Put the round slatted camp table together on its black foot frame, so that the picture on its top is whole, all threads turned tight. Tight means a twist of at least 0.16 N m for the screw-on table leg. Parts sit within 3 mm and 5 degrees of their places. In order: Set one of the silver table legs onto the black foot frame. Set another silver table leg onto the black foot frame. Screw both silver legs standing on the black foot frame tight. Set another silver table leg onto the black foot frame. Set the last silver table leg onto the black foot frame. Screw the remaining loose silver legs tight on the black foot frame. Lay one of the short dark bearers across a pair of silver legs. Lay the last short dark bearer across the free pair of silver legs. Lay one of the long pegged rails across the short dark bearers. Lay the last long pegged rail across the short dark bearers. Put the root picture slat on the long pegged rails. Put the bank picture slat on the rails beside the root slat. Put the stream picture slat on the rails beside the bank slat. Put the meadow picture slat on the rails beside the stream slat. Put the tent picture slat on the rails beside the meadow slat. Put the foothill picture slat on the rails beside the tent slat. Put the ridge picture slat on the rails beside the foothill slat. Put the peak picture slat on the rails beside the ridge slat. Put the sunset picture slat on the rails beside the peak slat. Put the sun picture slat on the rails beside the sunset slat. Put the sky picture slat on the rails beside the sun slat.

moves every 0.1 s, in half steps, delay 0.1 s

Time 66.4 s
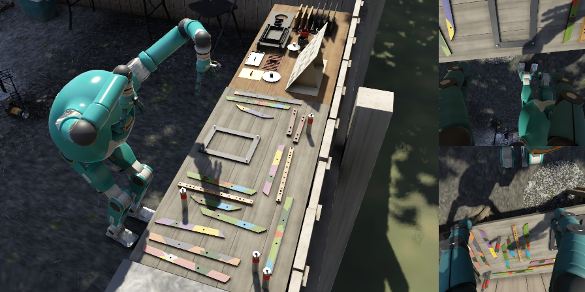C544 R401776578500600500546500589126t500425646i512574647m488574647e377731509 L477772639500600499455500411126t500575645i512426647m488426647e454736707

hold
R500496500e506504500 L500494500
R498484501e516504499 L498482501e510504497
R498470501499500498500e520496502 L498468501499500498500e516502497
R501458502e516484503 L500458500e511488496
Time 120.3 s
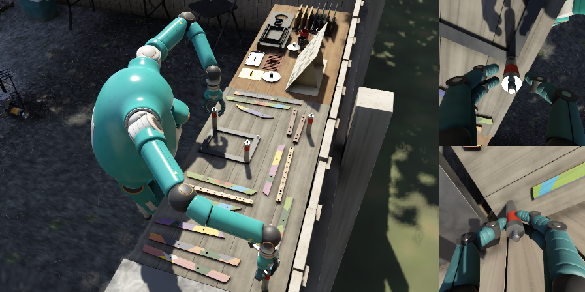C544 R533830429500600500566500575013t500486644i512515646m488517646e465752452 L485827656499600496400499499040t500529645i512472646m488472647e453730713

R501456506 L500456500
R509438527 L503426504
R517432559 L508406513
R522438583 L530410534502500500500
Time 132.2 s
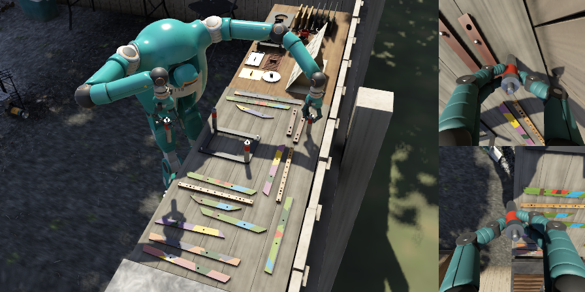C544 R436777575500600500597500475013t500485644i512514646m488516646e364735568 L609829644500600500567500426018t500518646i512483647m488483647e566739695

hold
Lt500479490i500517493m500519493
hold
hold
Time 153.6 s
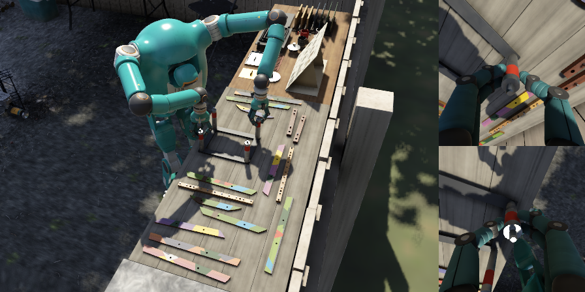C544 R468827613497600500400497497019t500480646i512516647m488517646e415746568 L541826635498600496593503536019t500519646i512483647m488483647e561718689

R500502500497586501500t500519492i500489495m500489495 L498500499497586498500t500476488i500517493m500517493
R500500500497600498500t500526487i500483492m500483492e497510501 L498500499498602496500t500476488m500517493e500500500
R499500502497604498500t500523489i500485493 L498498499498604496500t500475487i500515493m500518492
R499498502497606498500t500523489i500484493m500483493 L497498501498606496500
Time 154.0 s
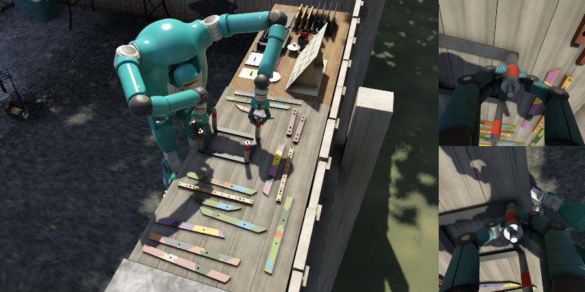C544 R468828612497600499418498557014t500483645i512513645m488516646e415748568 L541826635498600496596501473014t500517645i512487645m488485646e561719689

R501498503496606499500t500523489m500482493 L497498501498606496500e501502503
R501498503496606499500t500524488i500484493 L497498501497608498500
R502498501497606498500 L497498501497608498500
R502498501497606498500 L496498502496606495500e500500500
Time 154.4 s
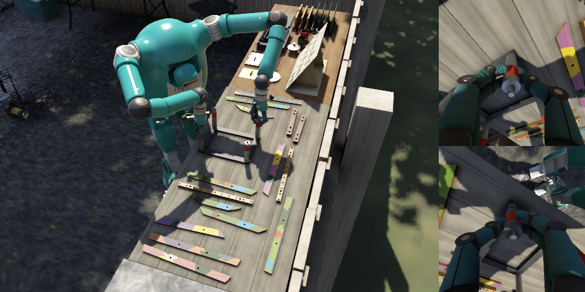C544 R468828612496600499484500599014t500483645i512513645m488516645e413752569 L541826634497600496547498412014t500517645i512487645m488485645e561720690

R502498501497606498500 L496498502496606495500
R503498499496606499500 L496498502498606496500t500474486i500515493m500518492
R503498499496606499500 L498498503497606498500e502500504
R503498499494606498500 L498498503497606498500
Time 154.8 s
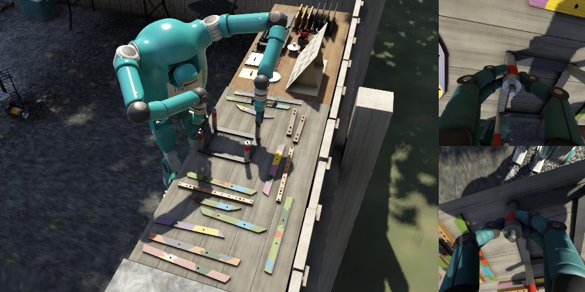C544 R468828613496600500561503580014t500483645i512513645m488516645e412757569 L541826634498600496469496405014t500517645i512487645m488485645e562721690

R504498498494606498500e498514503 L498498503498606496500
R504498498496606499500 L498498503498606496500t500473486
R502498497496606499500 L499498504497606498500
R502498497496606499500 L499498504497606498500e503500507
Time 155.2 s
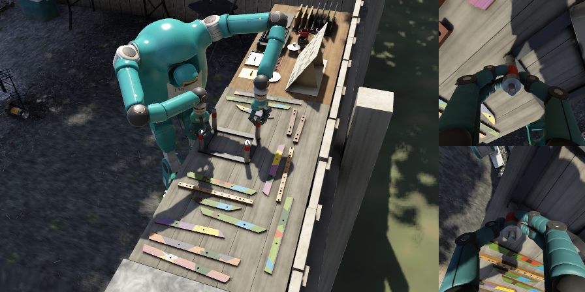C544 R468828613496600500599504511014t500483645i512513645m488515645e411761570 L541826634498600496410497457014t500517645i512487645m488485645e562721690

R502498497496606499500 L499498504498606496500
R501498496496606499500 L501498503498604496500
R501498496494606501500t500524489i500485494 L502498504497606498500e501500506
R499498497494606501500 L502498504497606498500
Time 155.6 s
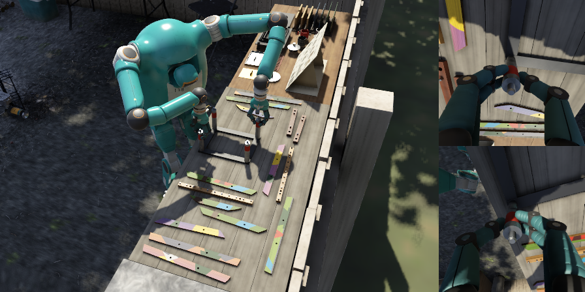C544 R468828613497600500577502436014t500483645i512513645m488516646e409767571 L541827634498600496406499535014t500517645i512487645m488485645e562722691

R499498497496606499500 L503498502498606496500
R499498497496606499500e494522508 L502498501498606496500e501500503
R498500496496606499500t500522490i500486495m500483493 L502498501498606496500
R497500498497606501500t500521490i500487495m500484493 L503498499497606498500
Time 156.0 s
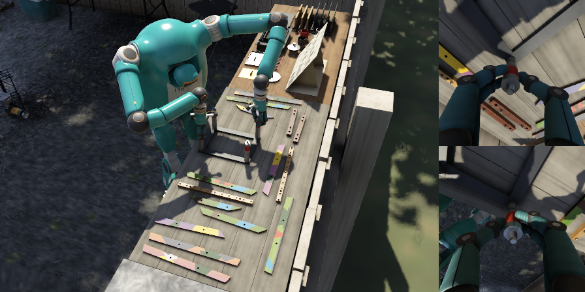C544 R469828613497600499507499400014t500484645i512513645m488516646e408773573 L541827635498600496461502592014t500516644i512487645m488485645e562722691

R497498498497598501500t500520490 L503498499497598498500e501500503
R497498498497562501500t500520491i500488495m500485494 L501498498497562498500
R497500501499522502500t500519491 L501498498498522499500
Li500517493m500520492
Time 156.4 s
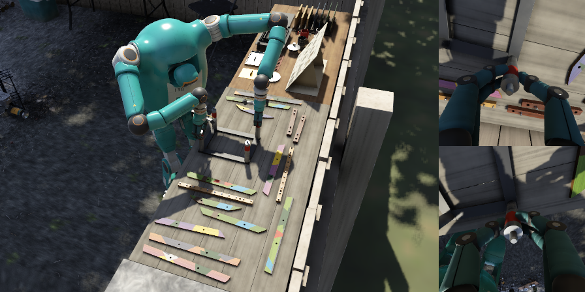C544 R469828613497600499452498412014t500483645i512513645m488516646e407779576 L541827635498600496517504598014t500516644i512487645m488485645e563722692

hold
R500500500500500500500i500488496
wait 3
R497500501500498500500t500516493i500490496m500487495 Lt500478488i500515493m500517493
R496498499500496500500t500507497i500496498m500494498 L501498498500496500500t500490496i500506498m500507498
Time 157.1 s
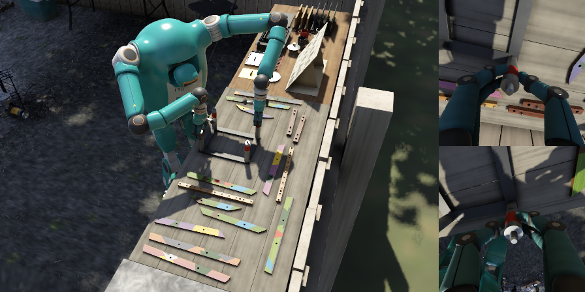C544 R469828613497600499451498413014t500484645i512513646m488516646e407779576 L541827635497600496518504598014t500516644i512487645m488484645e563722692

R496498499501494503500t500499500i500501500m500501500 L501498498500494500500t500501500i500499500m500499500
R497500501501490503500t500499500i500502500m500502500 L501498498500490500500t500502500i500498500m500498500
R497500501500476500500t500498500i500503500m500504500 L501498498500476500500t500502500i500497500m500497500
R497500501502458501500t500497500i500504500m500504500 L501500498500458500500t500503500i500496500m500496500
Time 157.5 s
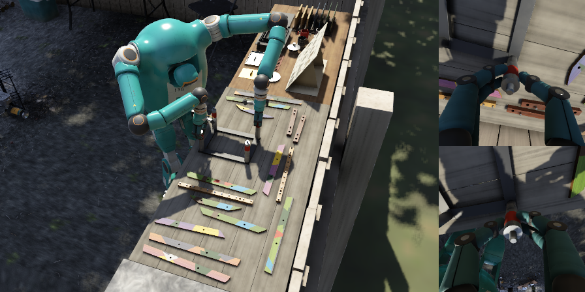C544 R469828613496600499455498411018t500481645i512515646m488517646e408778576 L541826635498600496514504599018t500519645i512485646m488483646e563722692

R498500499502430501500t500495500i500507500m500505500 L500500500501432503500t500503500m500497500
R501500498503408499500t500495500i500507501 L499500502502410504500e498496499
R500498500504398501500t500497500i500505501 L499500502502402504500i500497500m500499500
R500498500503396502500 L500498500502400504500t500501500i500496500m500498500
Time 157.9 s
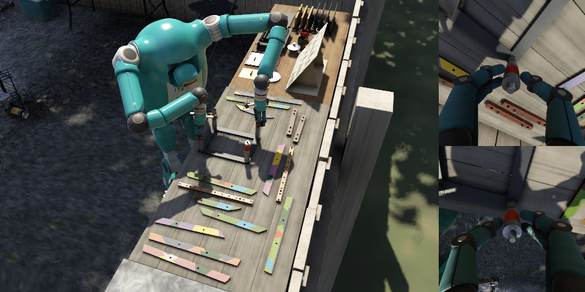C544 R468828613497600499503499400028t500476645i512522646m488522646e408774574 L541826635498600496466503594025t500522645i512481646m488479646e563722692

R500500500503398502500 L500500500504400505500t500501501i500496501m500498501e498498496
R501500498504396501500 L500500500503400502500t500502501m500498501
R499500497504396501500 L498500499503400502500
R498500499504398501500e507472490 L500500500502400504500t500501500
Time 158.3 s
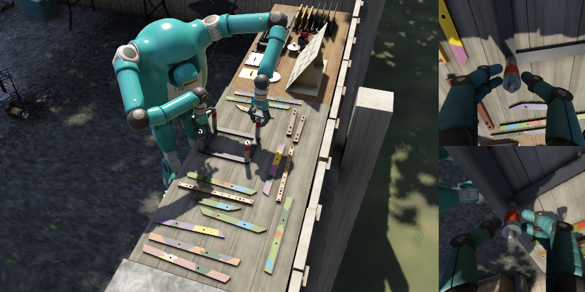C544 R468828613496600499574502432031t500475645i512524647m488523646e409768572 L541826634498600496410500544029t500524646i512477646m488477646e562722691

R500498500503396499500 L500500500502400504500e499494497
R500500500502396501500 L500500500502400504500
R500500500503396502500 L500498500503400502500
R500498500503398502500 L500498500503400502500
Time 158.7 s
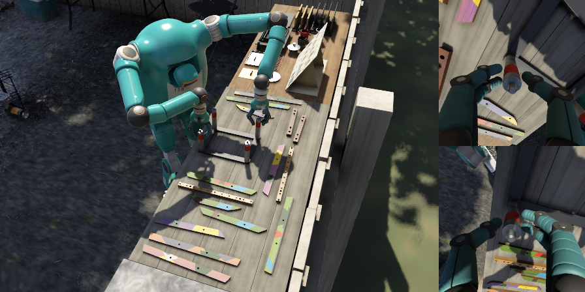C544 R468828613497600499600503505031t500475645i512524647m488523646e410763570 L541827634497600496405496470030t500525646i512477647m488477647e562721691

R500500500504398501500 L500500500502400504500e496494495
R500500500504396501500 L500500500502400504500
R501500498503396502500 L501500498502400504500
R500500500503396502500 L502502501503400502500
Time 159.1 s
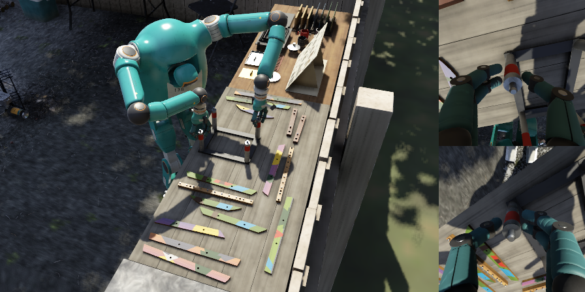C544 R468828613497600499567503574031t500475645i512524647m488523646e411758569 L541826634497600496452495412031t500525646i512477647m488477647e562720691

R500500500504398501500 L500500500503400502500e498494496
R500500500504398501500e507474497 L498498499502402504500
R498500499502396501500 L500500500502400504500
R501498498502404501500 L502500501502406504500
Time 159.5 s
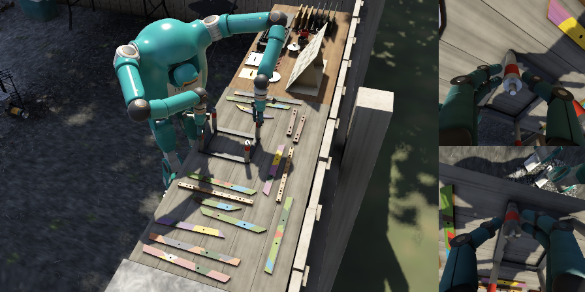C544 R468828613496600500495500600031t500475645i512524647m488523646e413753569 L541826634498600496526497403031t500525646i512477647m488477647e562720690

R502500501502440501500 L500500500502442501500
R500500500502480501500
L500500500500498500500
R500500500
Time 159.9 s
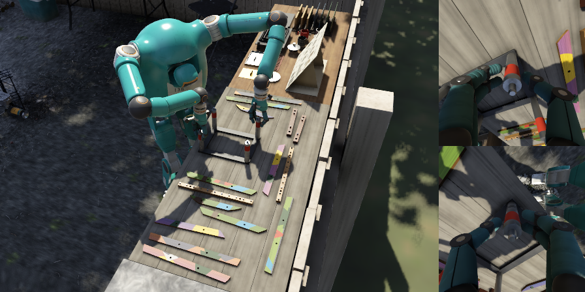C544 R468828613496600499450499587031t500475645i512524647m488523646e414751569 L541826634498600496565498424031t500525646i512477647m488477647e562720690

Rt500504500i500495500m500497501 Lt500496500i500504500m500504500
Rt500512500i500488500m500489501 Lt500488500i500512500m500512500
R500500500500502500500m500489500 L500500500500502500500t500492497i500506498m500506498
R500500500500504500500t500508497i500493498m500493498 L500500500500504500500t500500499i500502500m500502500
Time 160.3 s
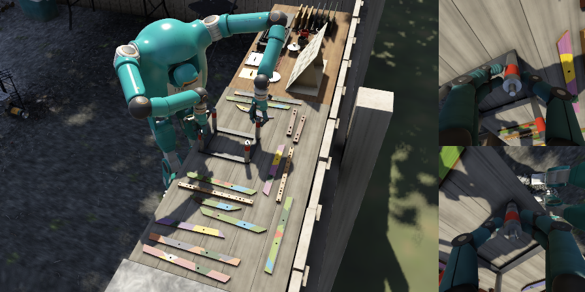C544 R468828613496600499450499587023t500480646i512519647m488520647e414751569 L541826634498600496565498424023t500521646i512481647m488481647e562720690

R499500502500504500500t500517491i500488494m500487494 L499500502500504500500t500495498i500503499m500503499
R499500502500506500500t500528484i500480489m500479489 L499498502500506500500t500482494i500513496m500513496
R500498500498512499500t500529483i500479489m500478489 L499498502500514500500t500470486i500522491m500522491
R500498500498544499500t500531483i500477490m500476489 L499500502499548497500t500467481i500524488m500525488e498496496
